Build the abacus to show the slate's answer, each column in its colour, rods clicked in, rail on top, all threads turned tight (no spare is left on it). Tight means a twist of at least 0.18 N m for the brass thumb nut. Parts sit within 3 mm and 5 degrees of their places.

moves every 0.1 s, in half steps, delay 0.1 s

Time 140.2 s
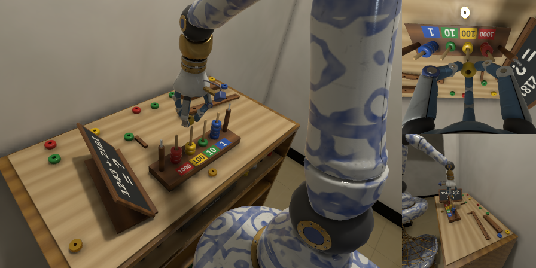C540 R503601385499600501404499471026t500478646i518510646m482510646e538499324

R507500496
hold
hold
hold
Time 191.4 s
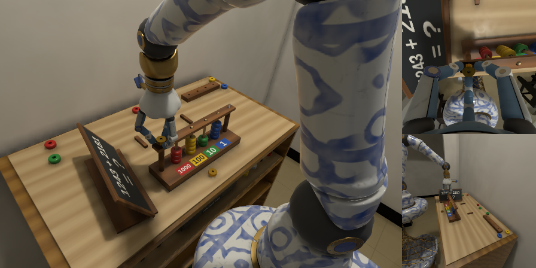C540 R485604366500600502596499529026t500479646i517510647m481510647e526500309

R502498500498388498500t500499500i502501500m498502500
R502498500500388498500
R500500500498388498500t500499500i501501500
R500500500498388498500m500500499
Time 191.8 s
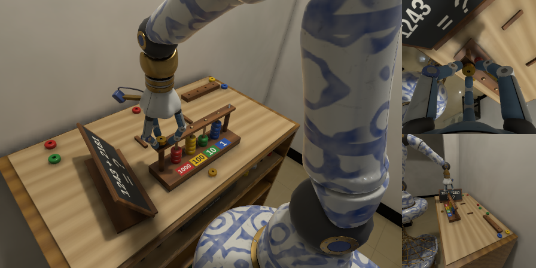C540 R485604366500600502532498595031t500477647i520511647m479512647e530499313

R500500500498386498500t500499500e505500505
R500500500498386498500
R500500500500388498500
R500498502500388498500
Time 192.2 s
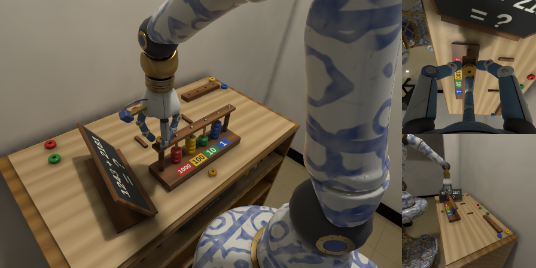C540 R485604366500600502458499591032t500476647i520512647m479512646e531499314

R500498500498388498500
R500500500498388498500
R500500500498388498500
R500498500500388500500
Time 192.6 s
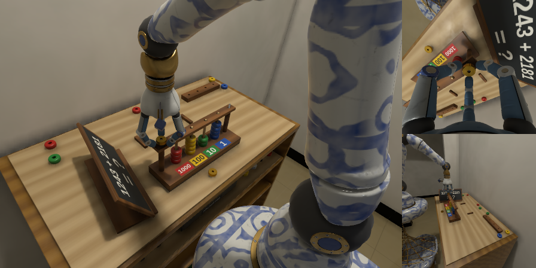C540 R485604366500600502404500529032t500476647i520512647m479512646e532499316

R500498500500388500500
R500500500500388498500
R500500500498388498500e498500502
R500500500498388498500
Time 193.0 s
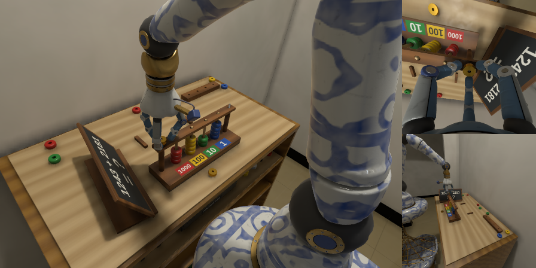C540 R485603366500600502421501439032t500476647i520512647m479512646e534498317

R500498498500386500500
R500498500500386500500
R500498500500386500500
R500500500500390500500
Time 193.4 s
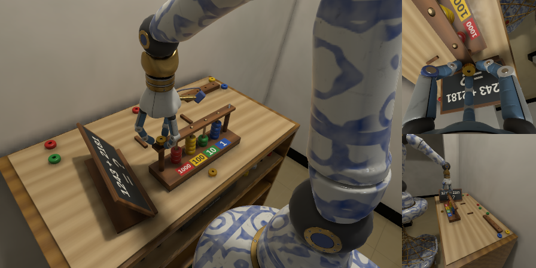C540 R485603366500600501484501401032t500476647i520512647m479512646e535498318

R500500500500400500500
R500500500500416500500
R500500500500450500500
R500500500500484500500
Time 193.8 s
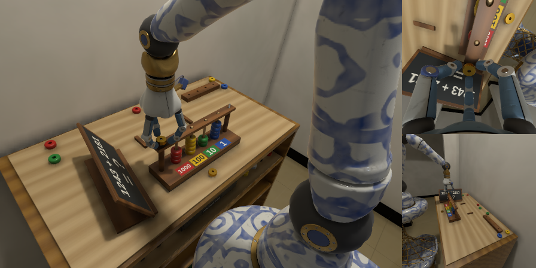C540 R485603366499600501560501420032t500476647i520512647m479512646e536498319

hold
hold
R502500500500506500500t500505500i495497500m504498500
R500498500500514500500
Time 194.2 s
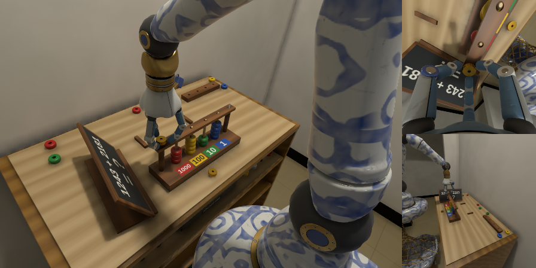C540 R485603366499600501562501421032t500476647i520512647m479512646e536498319

R500498500500528500500t500505500i495497500m504498500
R500500500500544500500t500504500i499499500m504498500
R500500500500572500500t500502499i496498498m502498499
R500500500500596500500t500506497i490495495m507495496
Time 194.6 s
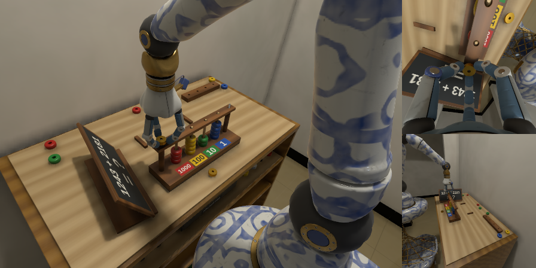C540 R485603366499600501544502410023t500481647i517509647m483510647e536498319

R500500500500606500500t500511495i485493492m512492493
R500500500500610500500t500513494i482491491m515491492
R500500500500610500500
R500500500500610502500i484492491m514491492
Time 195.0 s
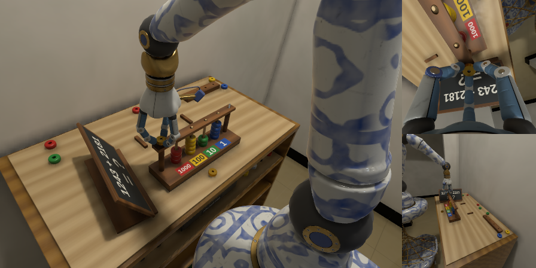C540 R485603366500600501459501409020t500482646i516509646m484509646e534498318

R500500500500610502500e491502488
R500500500500608500500
R500500500500608500500
R500500500500610500500
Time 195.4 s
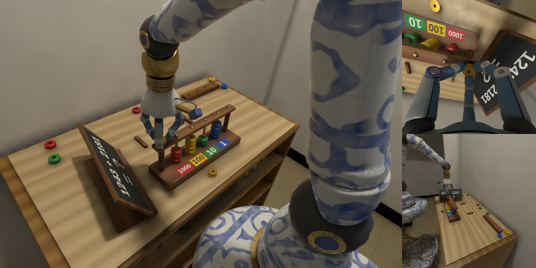C540 R485603366500600501405500468020t500482646i515509646m484509646e533499316

R500498500500610500500
R500500500502610502500
R500500500502608502500
R500498500500608502500
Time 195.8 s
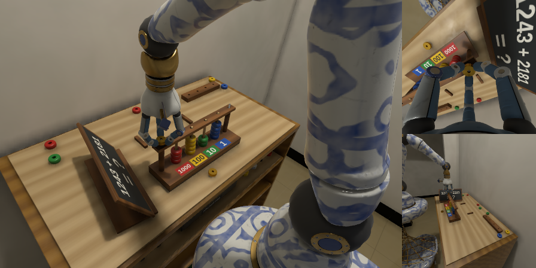C540 R485603366499600502413499549020t500482646i515509646m484509646e532499314

R500500502500608500500
R500500502500610500500
R500498500500610502500
R500498500502610502500
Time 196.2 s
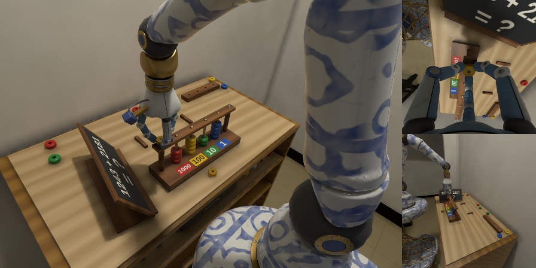C540 R485604366500600501477499597020t500482646i515509646m484509646e530499313

R500500500502610502500
R500498500500610502500
R502498502500610502500
R500500502500608502500
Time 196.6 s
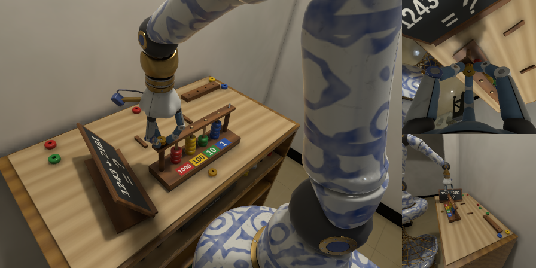C540 R485604366500600501548499588020t500482646i515509646m484509646e529499312

R500498500502610502500
R500498500502610500500e484504481
R500498500500608502500
R500498500500606502500
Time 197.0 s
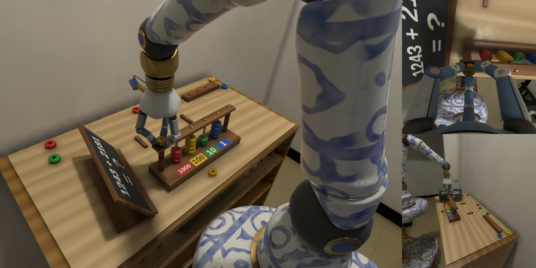C540 R485604366500600501599500514020t500482646i515509646m484509646e525500308

R500498500502598502500
R500498500502582500500
R500498500500548500500
R500498500500516500500
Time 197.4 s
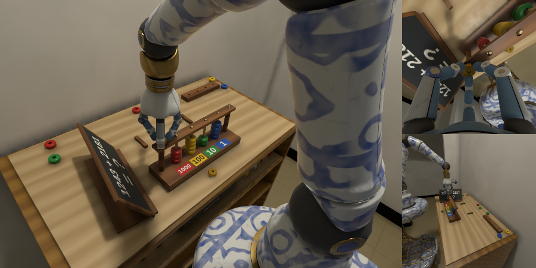C540 R485604366500600501587501450020t500482646i515509646m484509646e523501306

Rt500508496i490494495m510495495
hold
hold
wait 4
R500496500500492500500t500504499i495497498m505497498
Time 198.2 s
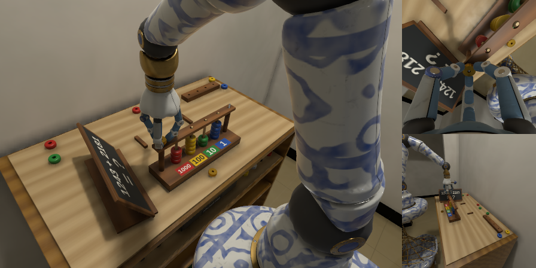C540 R485604366500600501585501447020t500482646i516509646m484509646e523501306

R500496500500478500500t500501500i499500500m501500500
R500498500500442500500t500499500i501500500m499501500
R502500500500408498500t500498499i501500499
R502500500500392498500t500498499i502500499m499501499
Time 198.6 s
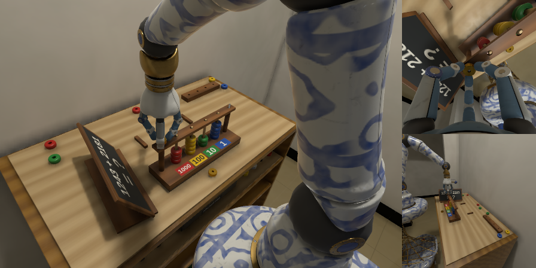C540 R485604366500600501595501468023t500481647i517511647m483510646e524501307

R500500500498388498500t500498500i503501500m498502500
R500500500498388498500t500498500
R500498500500388498500i502501500
R500498500500388498500t500498500
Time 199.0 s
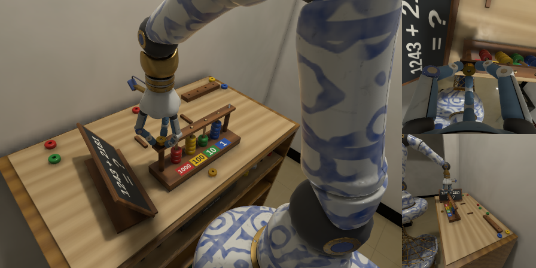C540 R485604366500600501588500548028t500478646i519511647m481511646e528500310

R500500500498388498500i501500500m499500500e506498507
R500500500498388498500
R500500500500388500500
R500500500500388500500
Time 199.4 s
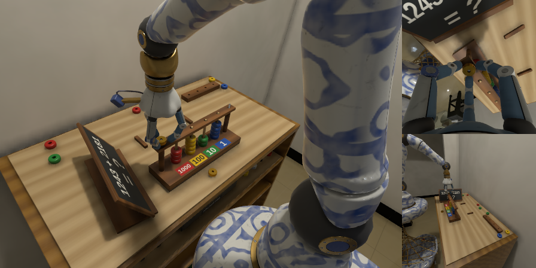C540 R485603366500600501511499599031t500476646i520512646m480512646e530499313

R500500500498388498500
R500500500498388498500
R500500500500386498500
R502500500500386498500
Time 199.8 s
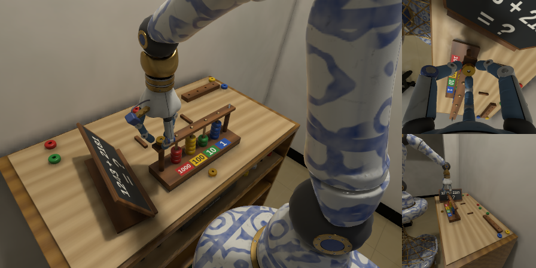C540 R485603366500600501441499581031t500476646i520512646m480512646e532499315

R500500500500388498500
R500500500498390500500e502500502
R500498500498388500500
R500498500500386498500
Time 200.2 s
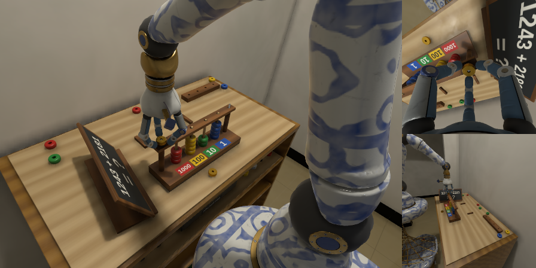C540 R485603366500600501400499508031t500476646i520512646m480512646e533499316

R500500500500388498500
R500500500500388500500
R500500500500388500500
R500500500500390500500
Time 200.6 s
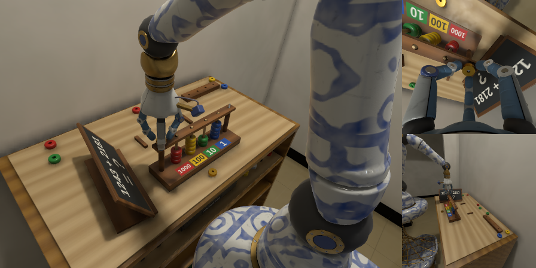C540 R485603366500600501429501430031t500476646i520512646m480512646e534499317

R500500500500388500500
R500498500500386498500
R500498500500390498500
R500500500500400500500
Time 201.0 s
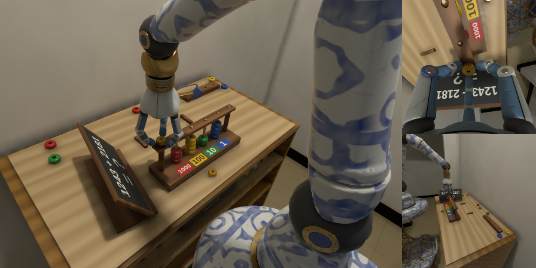C540 R485603366500600501506501400031t500476646i520512646m480512646e535499318

R502500500500416500500
R500500500500450500500
hold
R500500500
